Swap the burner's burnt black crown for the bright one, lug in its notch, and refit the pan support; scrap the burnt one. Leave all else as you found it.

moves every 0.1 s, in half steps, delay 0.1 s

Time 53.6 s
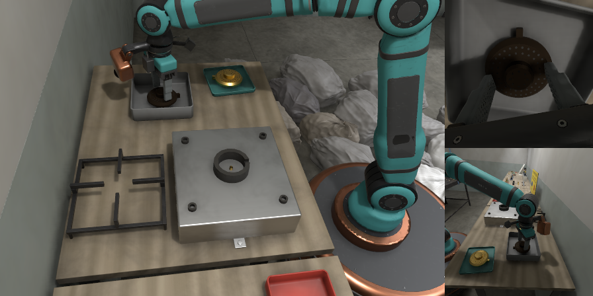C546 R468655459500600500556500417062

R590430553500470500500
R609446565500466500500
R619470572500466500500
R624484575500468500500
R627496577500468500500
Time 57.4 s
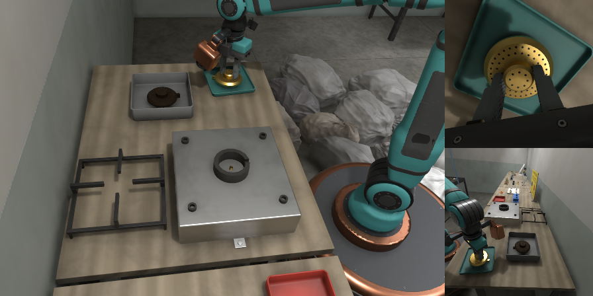C546 R517657487500600500585500447035

R502448480501526502500
R502428463501544502500
R502420436501562502500
R502428419500574500500
R500444411500582500500
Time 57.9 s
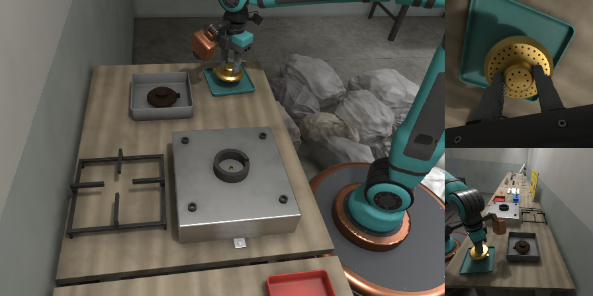C546 R517648483500600500572500431035

R500456409500588500500
R501464407500592500500
R503468403500594500500
R501470395499594502500
R503470389500594502500
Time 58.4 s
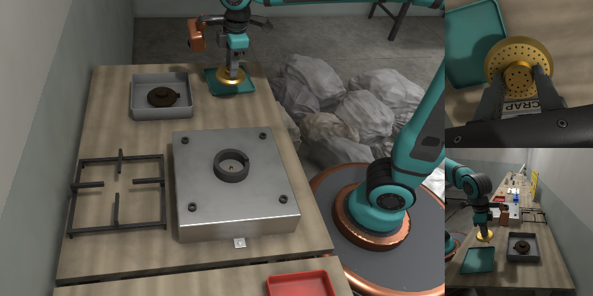C546 R517640464500600500518500402035

R502472380500594502500
R502474373500596500500
R502474369500596500500
R500474368500596500500
R500474368498594501500
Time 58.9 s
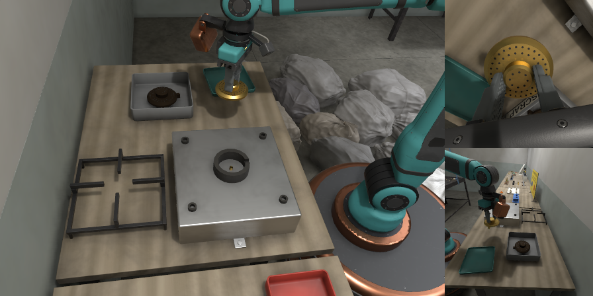C546 R517635440500600501453501412035

R501476368498594501500
R501478374499594501500
R502480376500594500500
R502482384498594499500
R501484392498596499500
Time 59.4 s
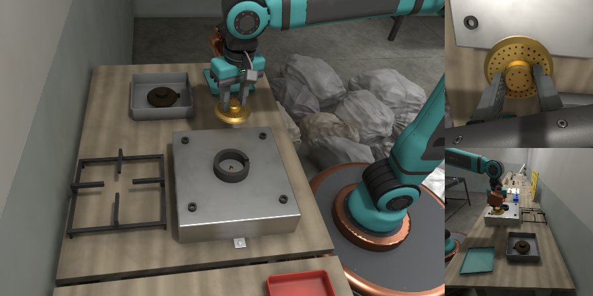C546 R517631414499600501408500460035

R500486402498596499500
R500490409500592500500
R500496402500570500500
R500504397498544500500
R501516411498520500500
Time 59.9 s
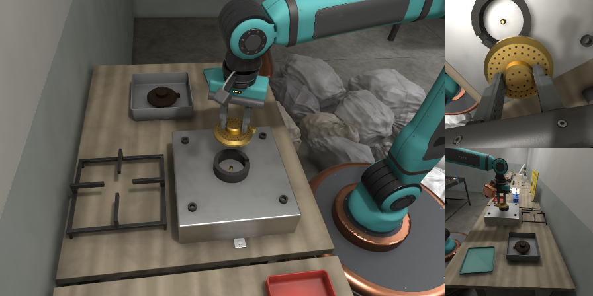C546 R516629393500600501403500523035

R502522437
R502518468
hold
R501500497
hold
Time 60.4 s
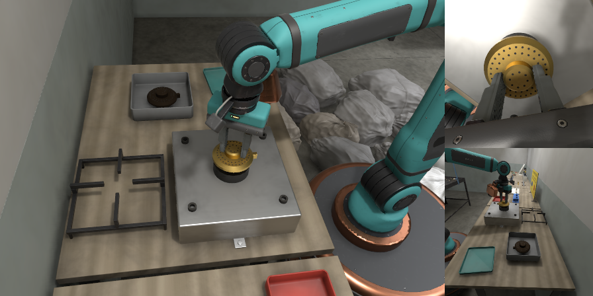C546 R516633380500600501405500532035

hold
hold
hold
R501496504
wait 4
R503500503
R503506503498502501500
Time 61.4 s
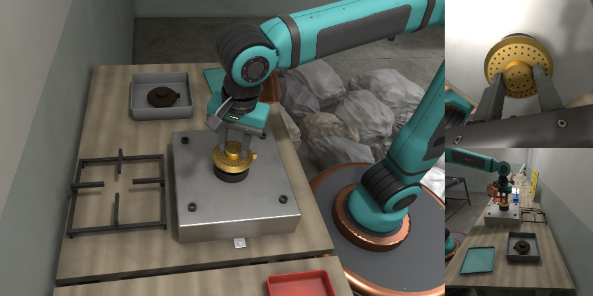C546 R516633380500600500405500532035

R503510503
R503512501
R503512501
R503512501
R503508501
